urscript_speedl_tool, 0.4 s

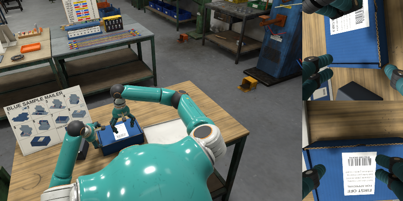R -204 768 808, -4 100 0, -92 -4 -38, 71, tips 0 -48 146, 12 40 147, -12 40 147. L -327 769 759, 11 80 59, 19 57 -80, 74, tips 0 55 144, 12 -36 147, -12 -36 147. Base. Camera 1739, -4 59 80, 100 7 0

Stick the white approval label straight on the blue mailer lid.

speedl(in_tool([0.138, -0.230, -0.068, -0.06, 0.01, 0.00]), a=5) # right
rq_move(109) # right
set_thumb([0.000, 0.004, 0.000]) # right
set_index([0.000, 0.000, 0.000]) # right
set_middle([0.000, 0.000, 0.000]) # right
speedl(in_tool([-0.121, 0.112, -0.181, -0.46, 0.23, 1.04]), a=5) # left
rq_move(121) # left
set_thumb([0.000, -0.027, 0.004]) # left
set_index([0.000, 0.000, 0.000]) # left
set_middle([0.000, 0.000, 0.000]) # left
set_base([0.000, 0.000, 0.000])
